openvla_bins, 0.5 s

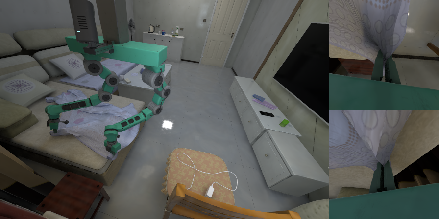R -938 203 1014, -34 82 46, 52 57 -64, 4. L -394 351 898, -17 86 49, 89 34 -29, 7. Base. Camera 1334, 9 -78 -63

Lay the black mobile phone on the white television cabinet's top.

138 155 97 130 117 120 0 153 146 110 130 114 114 11 128 128 128
